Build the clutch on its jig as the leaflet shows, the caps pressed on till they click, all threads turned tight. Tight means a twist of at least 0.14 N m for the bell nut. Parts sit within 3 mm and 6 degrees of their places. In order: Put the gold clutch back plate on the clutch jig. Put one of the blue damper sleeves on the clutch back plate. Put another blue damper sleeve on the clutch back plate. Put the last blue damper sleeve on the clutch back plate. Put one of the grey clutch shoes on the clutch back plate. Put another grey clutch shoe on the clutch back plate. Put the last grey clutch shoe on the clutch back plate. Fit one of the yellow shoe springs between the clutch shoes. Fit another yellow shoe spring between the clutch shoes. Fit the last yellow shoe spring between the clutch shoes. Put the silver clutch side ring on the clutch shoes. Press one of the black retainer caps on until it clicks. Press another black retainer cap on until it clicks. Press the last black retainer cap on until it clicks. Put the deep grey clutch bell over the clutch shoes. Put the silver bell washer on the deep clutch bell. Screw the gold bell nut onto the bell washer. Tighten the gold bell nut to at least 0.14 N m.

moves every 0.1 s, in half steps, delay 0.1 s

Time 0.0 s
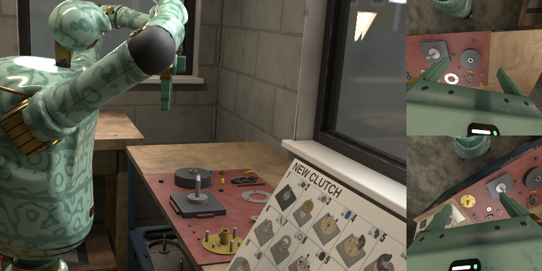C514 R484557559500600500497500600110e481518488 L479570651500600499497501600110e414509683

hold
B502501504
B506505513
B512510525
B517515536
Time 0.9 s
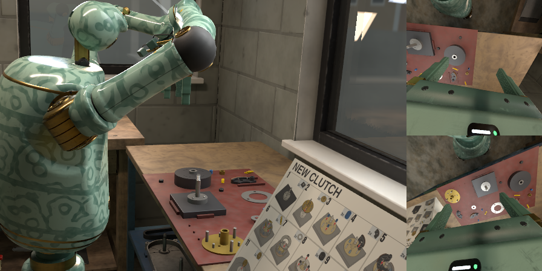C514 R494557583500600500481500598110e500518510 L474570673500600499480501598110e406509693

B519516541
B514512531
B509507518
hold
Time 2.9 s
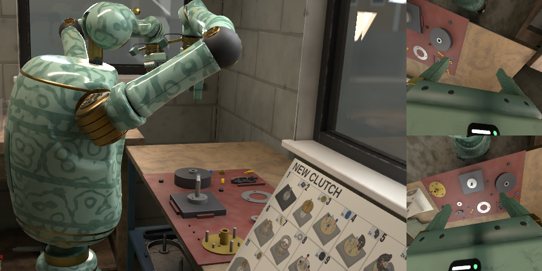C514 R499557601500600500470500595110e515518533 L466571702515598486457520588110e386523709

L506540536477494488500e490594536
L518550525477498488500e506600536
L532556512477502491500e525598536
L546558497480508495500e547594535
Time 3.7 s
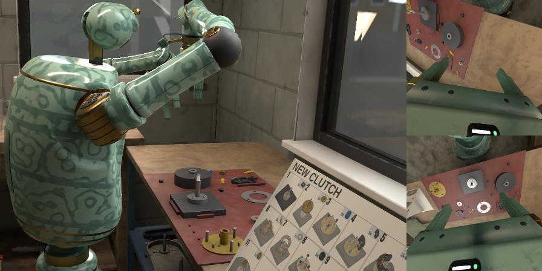C514 R499557601500600500470500595110e515519533 L482593704522587455469549581110e398562724

L579524447511530502500e610512503
L574514447517530503500e605496496
L568504452521528503500e605478488
L560496462526526504500e592464483
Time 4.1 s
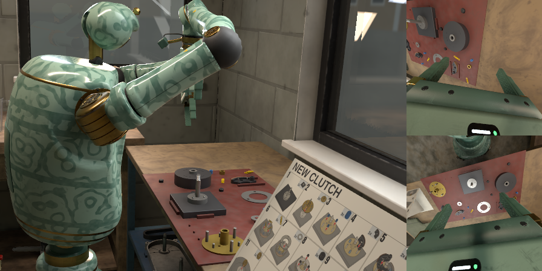C514 R499557601500600500470500595110e515518533 L499598693509591459487541590110e422565725

L554490469529524501500e583456478
L547484477532520501500e571452475
L540482484529516501500e560450473
L533480492528512500500e549450473
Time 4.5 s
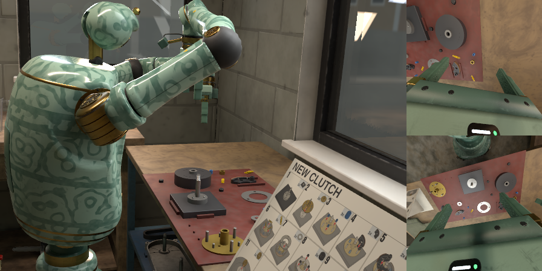C514 R499558601500600500470500595110e515518533 L511596687501598480502520598110e440556720

L525478497526510499500e535458477
L519480500522508499500e526466480
L513486501516504500500e515474486
L508490502509502501500e511484490
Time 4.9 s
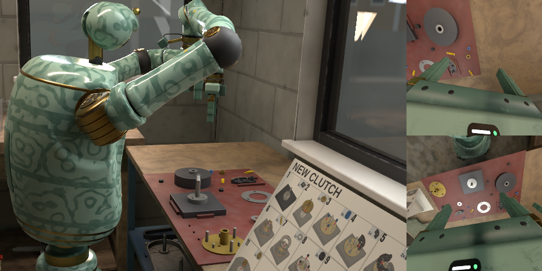C514 R499557601500600500470500595110e515518533 L516592687500600497509503600110e449547715

hold
hold
hold
hold
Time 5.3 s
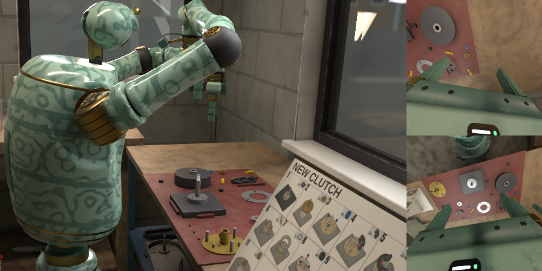C514 R499557601500600500470500595110e515518533 L517591687500600500510500600110e450545713

L499500497
R500508500e498502499 L499508497e502506501
R502524501e501514498 L500524500e502518504
R503536499e505526499 L502538501e503530507
R500534500e505528499 L502536501e503532507
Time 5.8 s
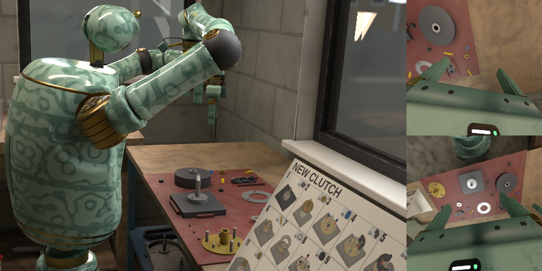C514 R499561601500600500470500595110e515520533 L517595687500600500510500600110e451547714

R497524498e503520499 L498522499e500524507
R494508499 L494506499
L496496500
R497498498
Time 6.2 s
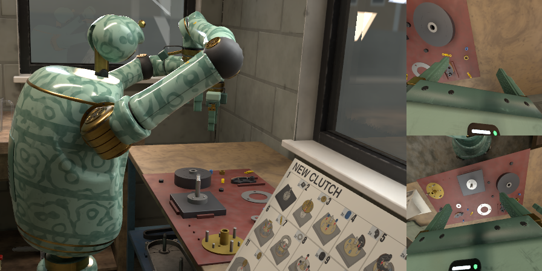C514 R499565601500600500470500595110e516524532 L517599687500600500510500600110e451552715

hold
hold
R504510486500502500460 L501518494500502500460
R511524467500504500460 L500538488501504498460
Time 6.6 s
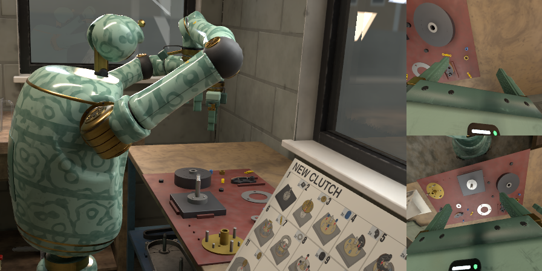C514 R499566601500600500470500595110e516524532 L517599687500600500510500600109e451552715

R522540448500508500460 L501562482501506498460
R529552433500512500461 L503580479500508500460
R531558425500512500500 L503590476500510500472
R530562423500510500500 L502590478498510499500
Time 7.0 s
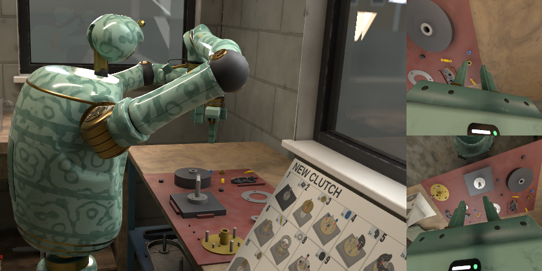C514 R504575589500600500477500597038e519530521 L518615683500600500515500599028e453558716

R529562424500510500500 L501582482498508499500
R528564426497512501500 L501568487
R527566428498512499500 L501538491501502498500
R526568429500512500500
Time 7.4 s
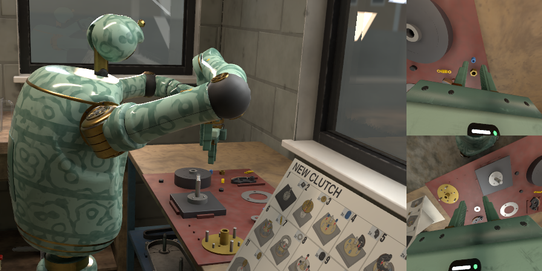C514 R511590573500600500485500599038e519541503 L518631679500600500520501598028e455568715

R526568429500510500500 L498500499
R528568430498510499500
R527570432498510499500
R526572434498510499500
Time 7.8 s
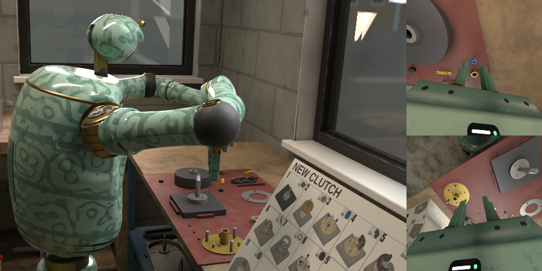C514 R517605557500600500493499600038e513552487 L518632679501600500520500598028e455569715

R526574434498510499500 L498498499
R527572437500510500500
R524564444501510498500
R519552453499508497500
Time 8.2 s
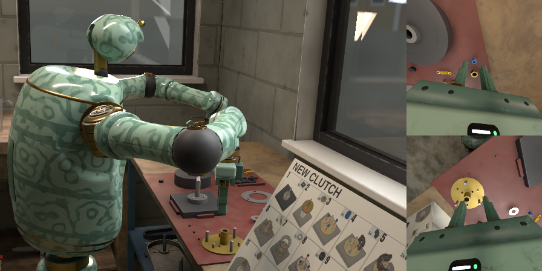C514 R523622543499600501501499600038e504562474 L518632679501600500520500598028e455569715

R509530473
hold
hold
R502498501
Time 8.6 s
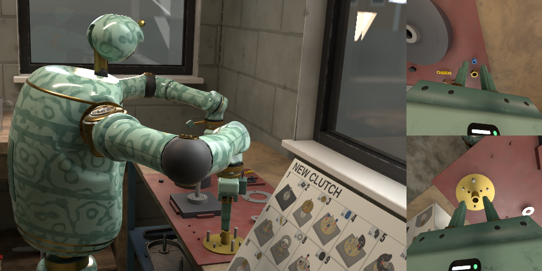C514 R524627538500600500503500600038e500566470 L518632679500600500520500598028e455569715

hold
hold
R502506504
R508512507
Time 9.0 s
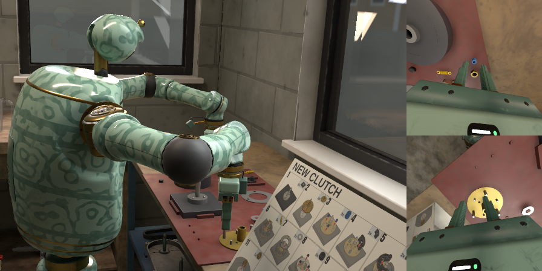C514 R525627538500600500503500600038e500566470 L518632679500600500520500598028e455569715

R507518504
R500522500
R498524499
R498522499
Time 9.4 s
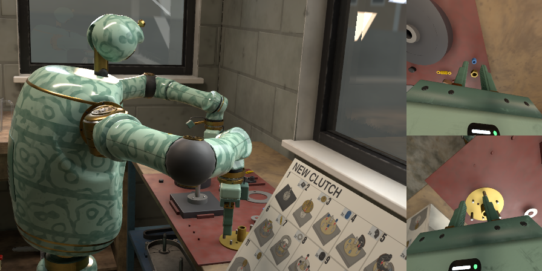C514 R526632539500600500503500600038e502567472 L518632679500600500520500598028e455569715

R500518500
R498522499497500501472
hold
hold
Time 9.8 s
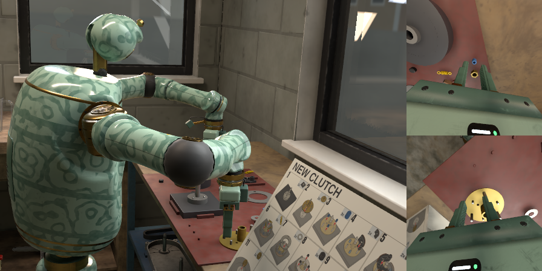C514 R526633539501600501503499600037e501567471 L518631679501600500520500598028e455569715

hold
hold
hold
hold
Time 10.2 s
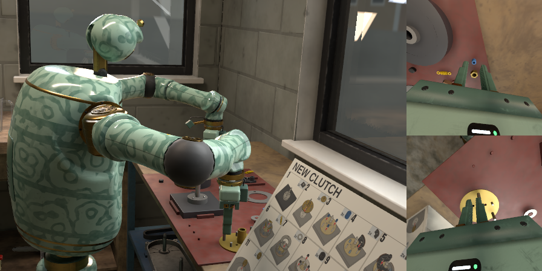C514 R526633540501600501503499600009e501567471 L518632679501600500520500598028e455569715

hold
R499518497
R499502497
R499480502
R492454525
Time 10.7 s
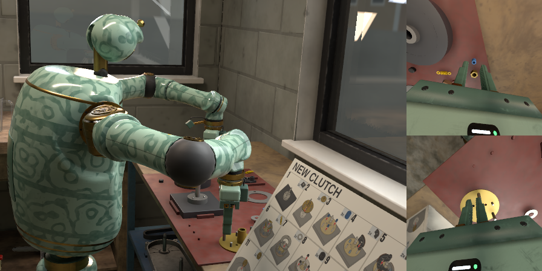C514 R526632539500600500503500600010e502567472 L518632679500600500520500598028e455569715

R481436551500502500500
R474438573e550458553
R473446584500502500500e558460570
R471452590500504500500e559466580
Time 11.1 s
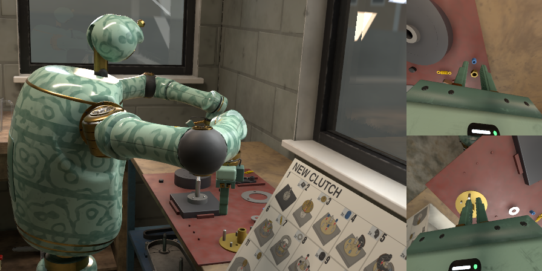C514 R522621549500600500504500600009e509561479 L518632679501600500520500598028e455569715

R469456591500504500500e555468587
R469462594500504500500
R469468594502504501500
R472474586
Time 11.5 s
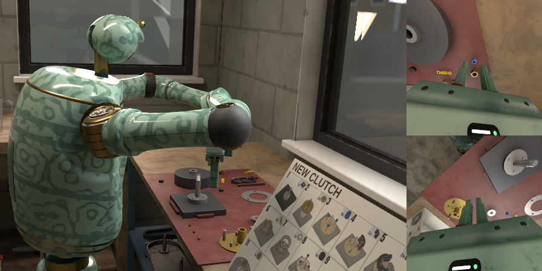C514 R516611569501600499507501600009e521554498 L518631679500600500520500598028e455569715

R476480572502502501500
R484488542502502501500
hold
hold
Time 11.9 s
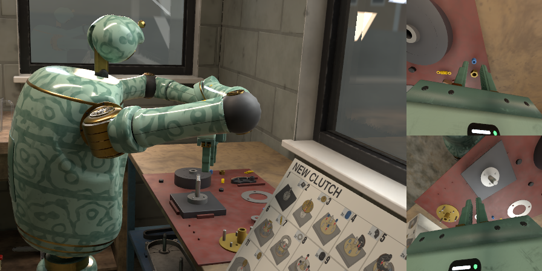C514 R511607584500600499509501600009e526551514 L518632679500600500520500598028e455569715

hold
R508502486500500500528
R519508469
R530514446500498500500
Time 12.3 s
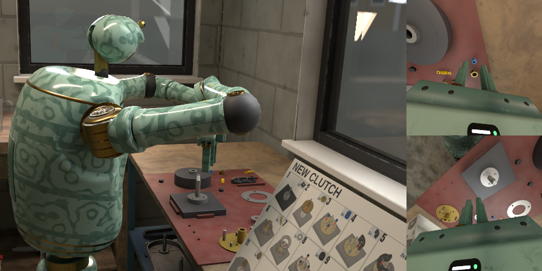C514 R512607583500600499509501600017e526551512 L518632679500600500520500598028e455569715

R538520429500496500500
R542524423
R543528421500498500500
R543534421500496500500
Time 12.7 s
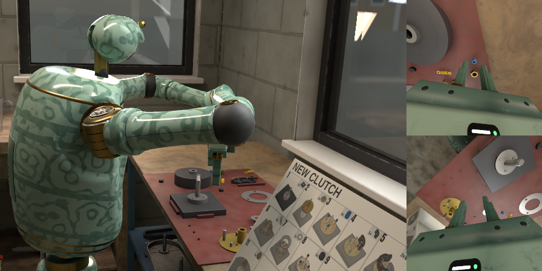C514 R520611569500600500507500600037e521554497 L518632679501600500520500598028e455569715

R542538423
R544542424499498497500
R542544427499498497500
R536540436498496499500
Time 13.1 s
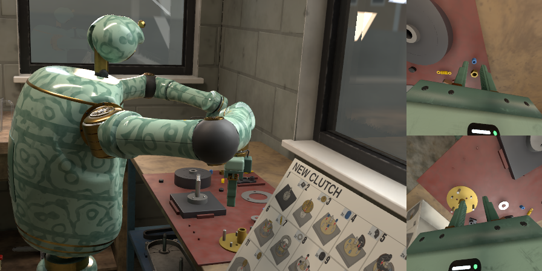C514 R529620552500600501505499600037e512560482 L518632679501600500520500598028e455569715

R529534448
R516520470
hold
hold
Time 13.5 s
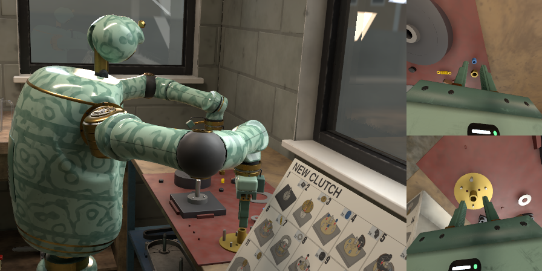C514 R536627541500600500503500600037e506564476 L518632679500600500520500598028e455569715

hold
hold
R498516499
R498532499
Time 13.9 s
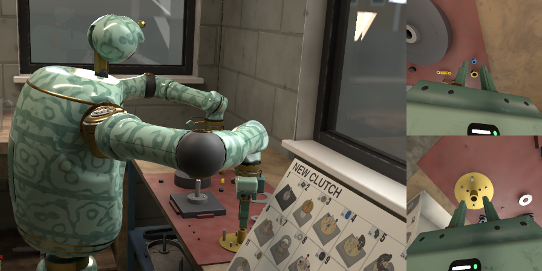C514 R536627541500600500503500600037e506564476 L518632679500600500520500598028e455569715

R500534500
R500528500
R500520500
R498512499
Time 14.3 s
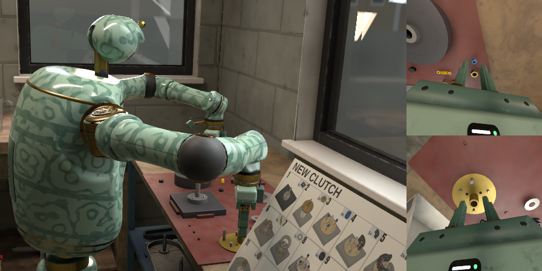C514 R536634541500600500503500600037e507566476 L518632679500600500520500598028e455569715

hold
hold
R500498500500500500472
hold
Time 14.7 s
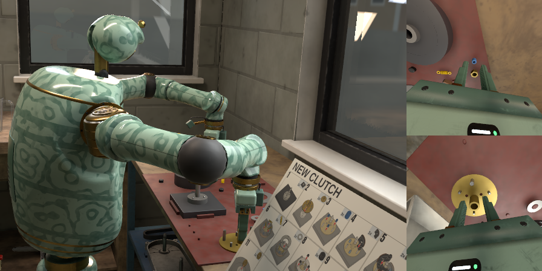C514 R536636541500600500503500600037e507567476 L518632679500600500520500598028e455569715

hold
hold
R500496500
R500478500
R497456505
